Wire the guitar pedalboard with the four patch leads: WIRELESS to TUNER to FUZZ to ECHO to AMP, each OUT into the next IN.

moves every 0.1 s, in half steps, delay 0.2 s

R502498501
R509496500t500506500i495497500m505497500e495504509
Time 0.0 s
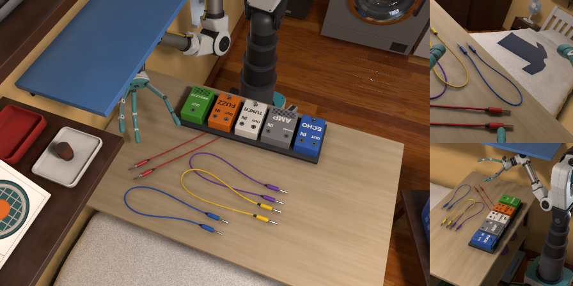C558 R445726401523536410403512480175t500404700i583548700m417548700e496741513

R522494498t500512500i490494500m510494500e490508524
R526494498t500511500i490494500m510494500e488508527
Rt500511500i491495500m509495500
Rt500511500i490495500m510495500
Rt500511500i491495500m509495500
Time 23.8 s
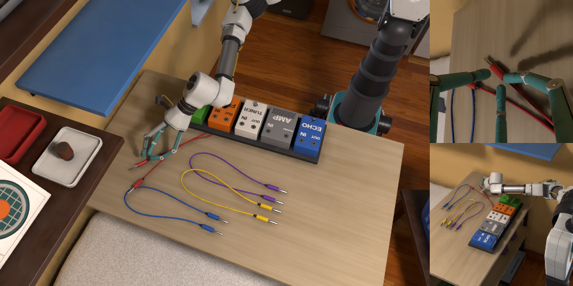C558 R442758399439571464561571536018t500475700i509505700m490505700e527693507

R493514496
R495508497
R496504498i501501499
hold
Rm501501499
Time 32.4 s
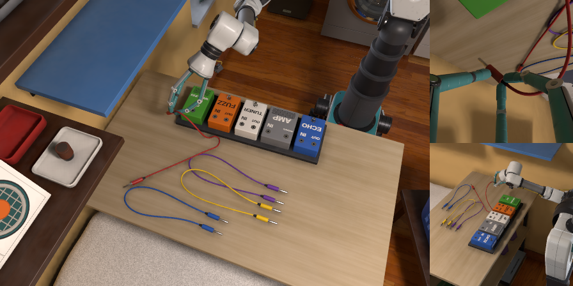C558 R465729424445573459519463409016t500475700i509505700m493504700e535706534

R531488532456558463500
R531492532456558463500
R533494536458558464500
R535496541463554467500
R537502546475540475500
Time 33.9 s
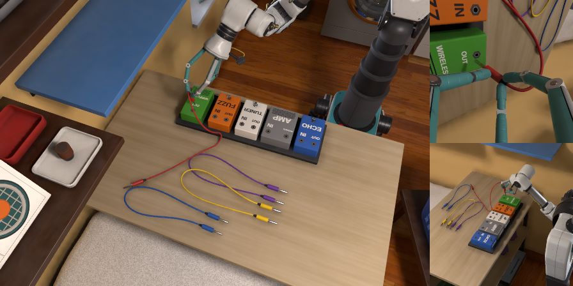C558 R478728439448574457443433452016t500475700i509504700m493504700e557728530

R501500498
hold
hold
hold
R497508492
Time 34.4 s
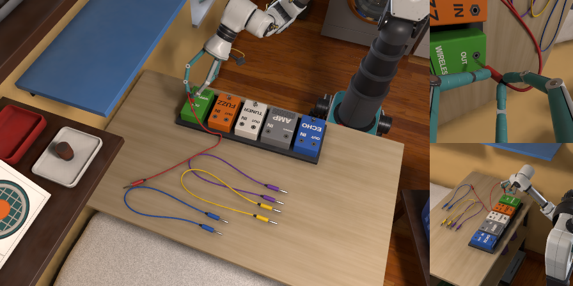C558 R477729439448574458443433452016t500475700i509504700m493504700e557728530

R493518483
R493518483
hold
hold
hold
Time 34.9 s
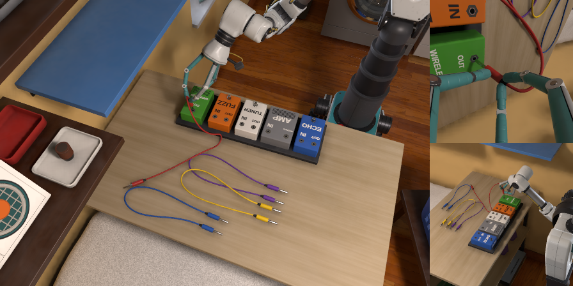C558 R476731436449575458443433452016t500475700i509504700m493504700e557729529

hold
hold
hold
hold
R504496502
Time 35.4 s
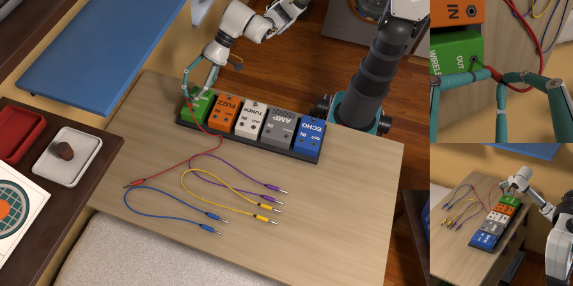C558 R476732436448574458443433452016t500475700i509504700m493504700e557729529

R504498505
R504504505
R504510505
R504512505
R505510507
R505506507
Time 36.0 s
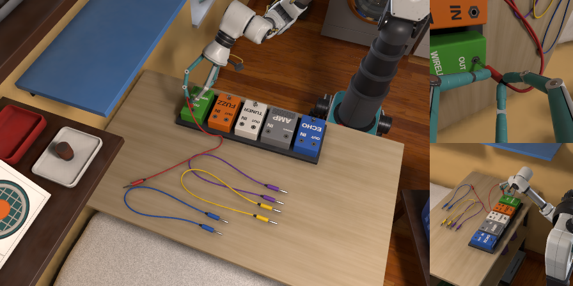C558 R476733437449574457443433452016t500475700i509504700m493504700e558729529

hold
hold
hold
hold
hold
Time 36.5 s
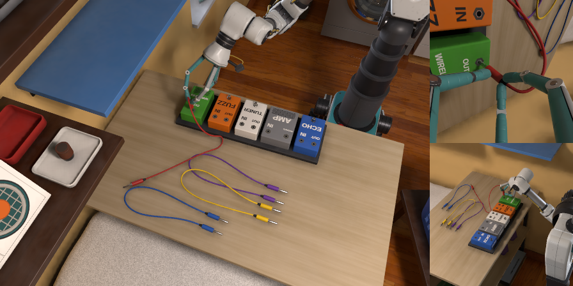C558 R477734438448574457443433452016t500475700i509504700m493504700e559730530

hold
hold
hold
R504496505
R507496508
R511500510
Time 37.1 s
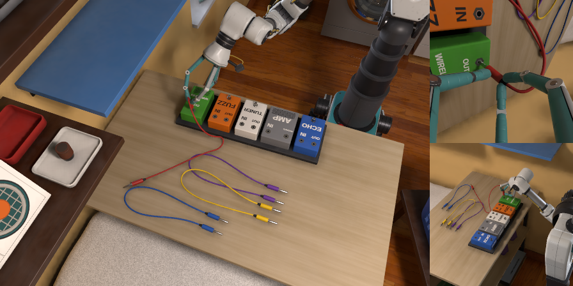C558 R477734438448574457443433452016t500475700i509504700m493504700e559730530

R511502510
R511504510
R510508512
R509514509
R508522506
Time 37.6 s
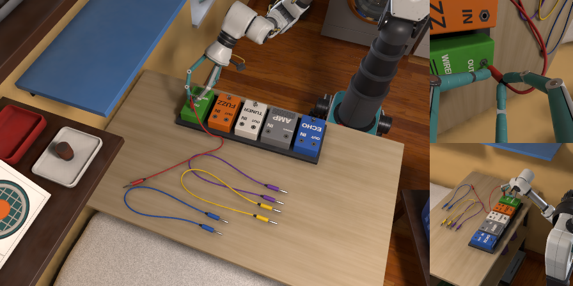C558 R478735439448574457443433452016t500475700i509504700m493504700e560731532

R507530504i496498499m502498499
R506536505i496496499m502496499
R508538506
R508540506i497493498m504493498
R509542505i498493499
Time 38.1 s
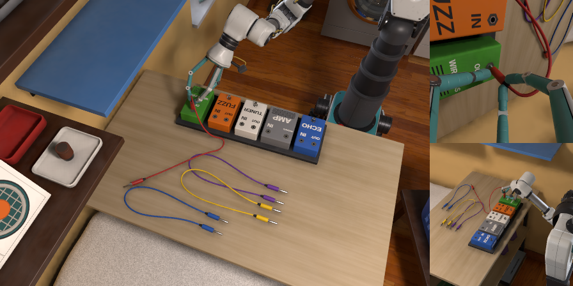C558 R479739440448574457444432453020t500475700i509509701m492508701e563732534

R505538503i497493499m502494499
R501520498
R497500496
R494488495
R494482495
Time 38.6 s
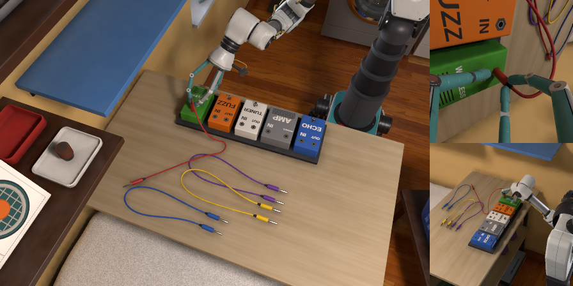C558 R480742441447573457444432453024t500475700i509512701m491512701e566733536

Ri496496499m502497500
Ri496499499m502500500
hold
R503492499i497500499m502500499
Rm502499499
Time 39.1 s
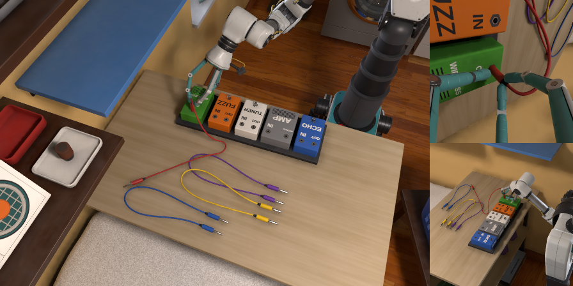C558 R478740440449575458443433452018t500475700i509506701m491506701e563732534

Ri498500500
R508488506i499500500m501500500
R519478515i501500500m500501500
R530454525501498503500t500499500i501501500m499501500
R535426528503494504500t500497500i505503500m495503500
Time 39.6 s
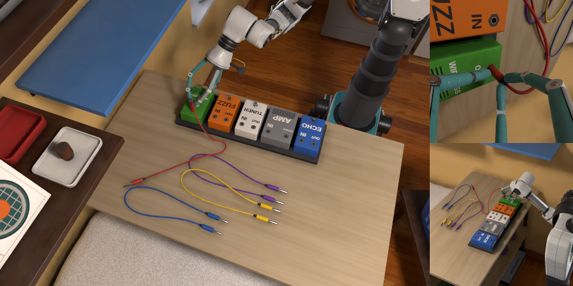C558 R479739440448574457443433452017t500475700i509506701m492505700e563732533

R531408523512482511500t500495500i510506499m489506500
R520408513526468520500t500498500i509504499
R510422503536454530500t500502500i505502499m495503499
R502436496541446533500t500504499
R497446492542444536500t500504500
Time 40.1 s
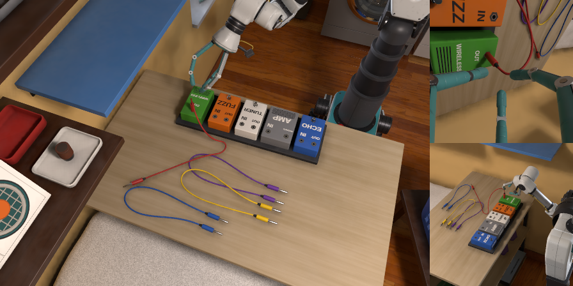C558 R484724444448574458455434441035t500471700i519511700m481511700e558728537

R495450488544444537500t500504500
R492452485544444537500
R491452479545444535500
R488456476545444535500
R487458473545444535500
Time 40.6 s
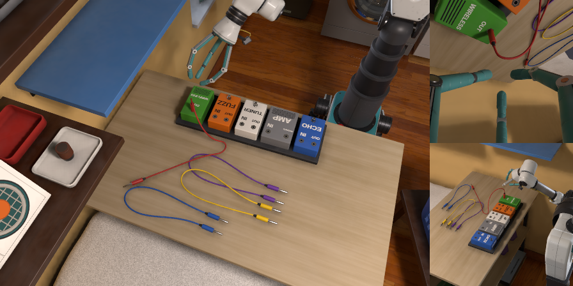C558 R482714442445573460500451413032t500478700i519511700m481511699e543713545

R485462469545444535500
R482464466546444533500
R480470460546444533500
R476474456548444534500
R476482451548444534500e459406479
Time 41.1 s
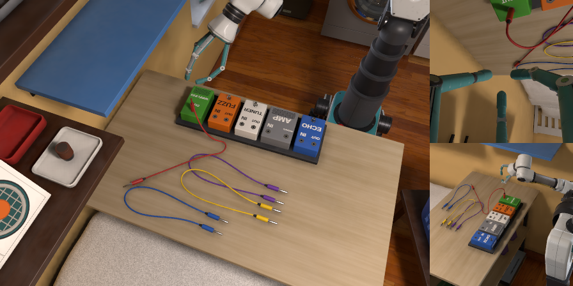C558 R478706436443572461544488411032t500478700i519511700m481511699e529692547

R473488448548444534500e471440465
R472498442547444531500e482480452
R467508438547444531500
R467518433547446531500
R466528428548446534500
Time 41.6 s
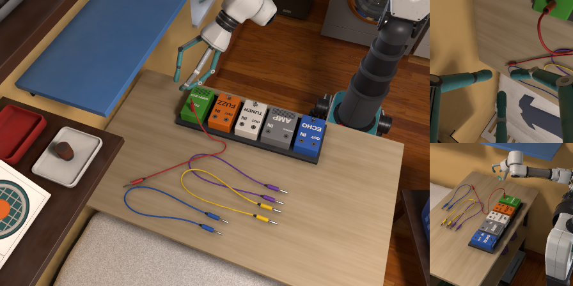C558 R472704425441572463573529438032t500478700i519511700m481511699e521676541

R467538426548446534500
R466550423549446532500
R466560423547448531500
R467570424545448530500
R468580427543452529500
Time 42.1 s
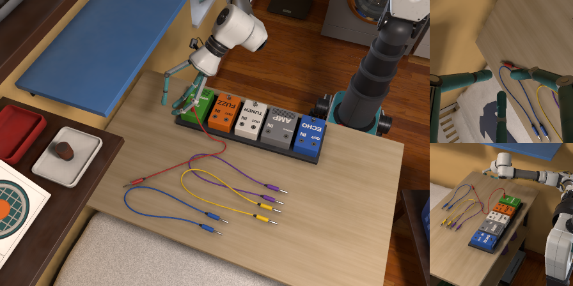C558 R464712410439571465578560485032t500478700i519511700m481511699e520681525

R469592430541456526500
R472598433534464522500
R473602439523476517500
R479594450512486511500
R486580463504494505500
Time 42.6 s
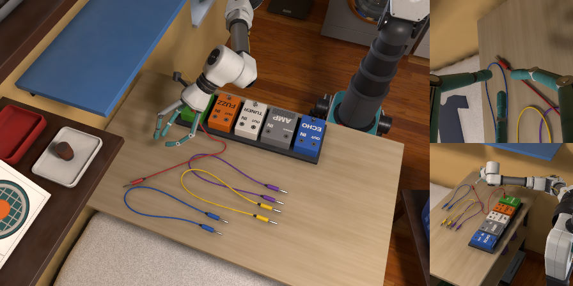C558 R456733394437570467563571530032t500478700i519511700m481511699e525688507

R491554477
R497530489
hold
hold
R504496502
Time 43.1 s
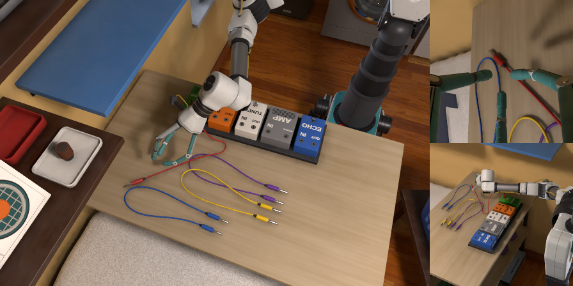C558 R453744388437570467561572533032t500478700i519511700m481511699e528693500

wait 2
R502494501
Re498510499
R502494501e494516499
R504494502e490524502
Re488526501
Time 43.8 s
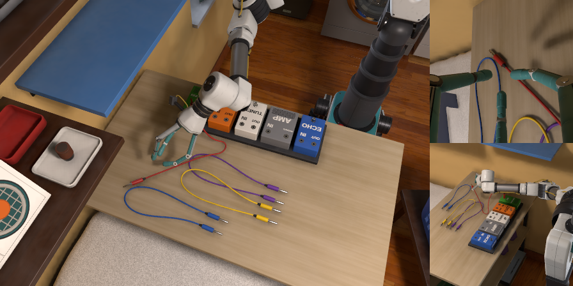C558 R453744388436569466561572533032t500478700i519511700m481511699e528693500

Re488530501
Re487534500
Re487536500
Re485534499
R502496501e488532498
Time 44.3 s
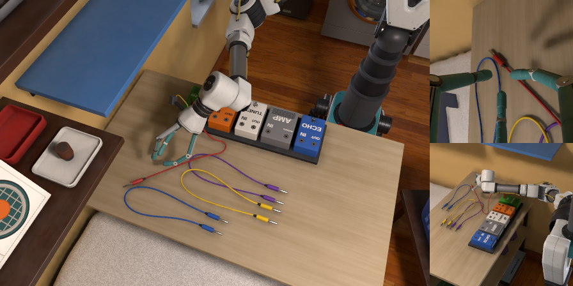C558 R454744389437570466561572533032t500478700i519511700m481511699e525699501

Re489528499
R503498499e492524498
Re495516497
R504498502
hold
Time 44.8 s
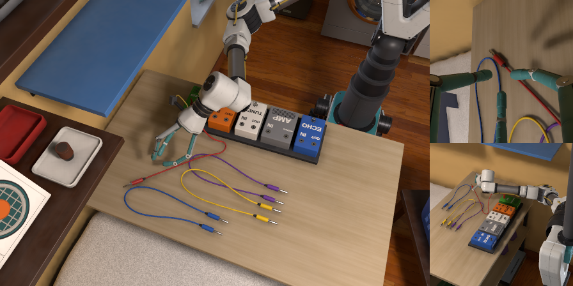C558 R453744388437569466561572533032t500478700i519511700m481511699e523705501

hold
hold
hold
Rt500498500i495497501m504497501
hold
Ri494497500m505497500
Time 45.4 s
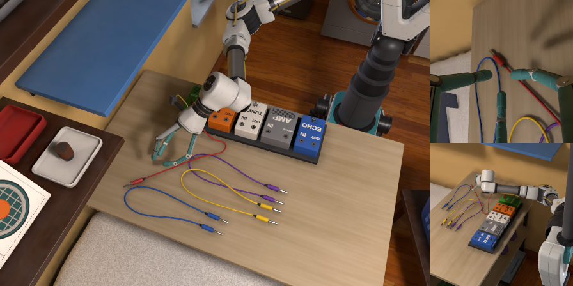C558 R453744389437570466561572533031t500478700i519511700m481511699e522706501

Ri494496499m507496499
hold
hold
hold
hold
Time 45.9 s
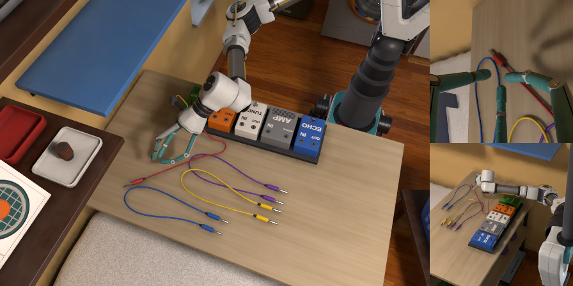C558 R454745389437570466561572533018t500476700i510505700m491505699e522706501

hold
R496502495
R487510491500502500500
R474522484
R467532481500506500500
R460538477499506502500
R458542476499508502500
R459544474499508502500
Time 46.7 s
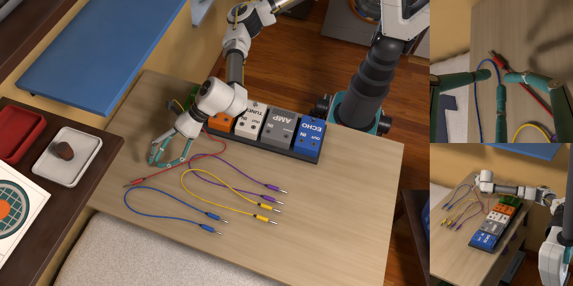C558 R450748386436570467562572532018t500476700i510505700m491505699e523707497

R463542476500508500500
R469538482
R477530488499504502500
R487524495
R493518496
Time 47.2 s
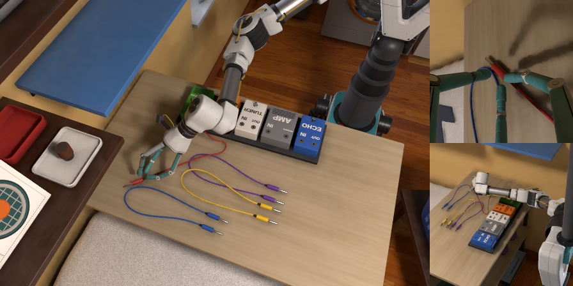C558 R441758381435570471564571529018t500476700i510505700m491505699e528709486

R494514499
R495510497
R496504498
Ri499501500
Rm500501501
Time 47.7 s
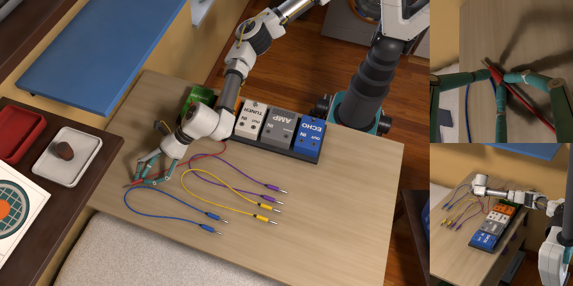C558 R438762380434569471564572528018t500476700i510505700m491505699e530710482

Ri498502500
Ri498503500m500502501
hold
Ri498504499m500503500
hold
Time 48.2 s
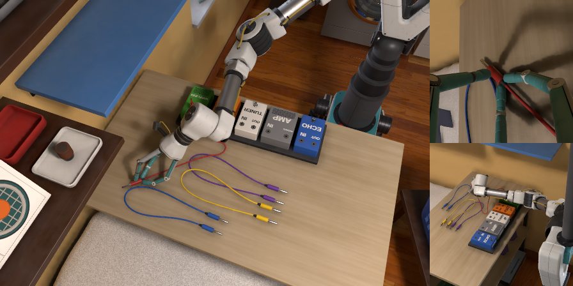C558 R438762380434569471563572528018t500476700i509505700m491505700e530710481

Ri493500500m507499499
Ri495499501m506500501
Ri496499501m506501501
Ri495498500m507500500
Ri493497499m510499498
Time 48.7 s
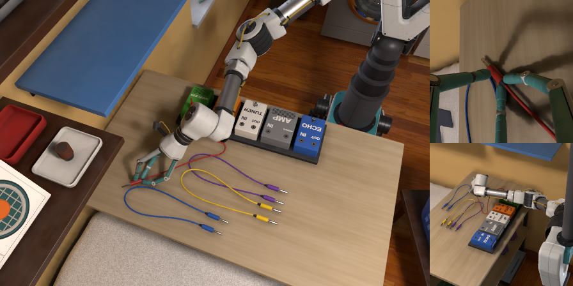C558 R438762380434569471563572528016t500476700i508505700m491505701e530710481

Ri491497498m510499497
hold
hold
hold
hold
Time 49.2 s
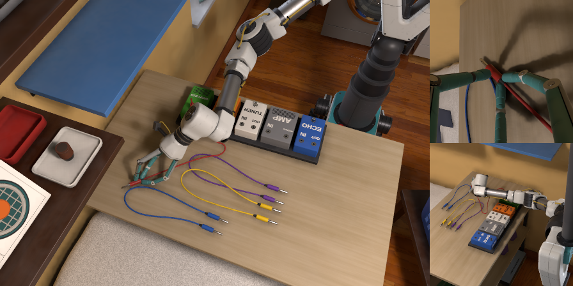C558 R438762380434569471563572528015t500476700i508503701m492503701e530710481

R505478503
R509454505498500499500
R521422511490506493500
R535404519477514483500
R549402528465524472500
R558408532454532462500
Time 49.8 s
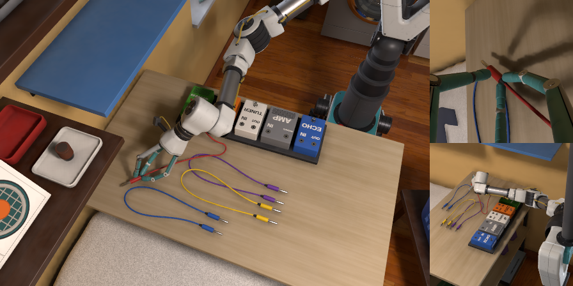C558 R439755381435570470565572525015t500476700i509503702m493503701e528708484

R565418536450538458500
R572424540448540452500
R579430544451540452500
R582434545453540448500
R588440548455540447500
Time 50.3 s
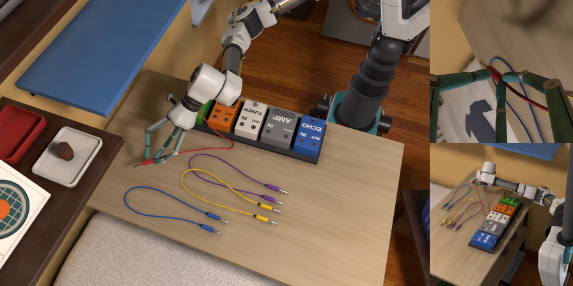C558 R452738387446574460584553485015t500476700i509503702m493504701e524707497

R591446550458542446500
R595452552461542446500
R596456553464542443500e510530550
R598462554465542441500e516536547
R597466556468542440500e522544541
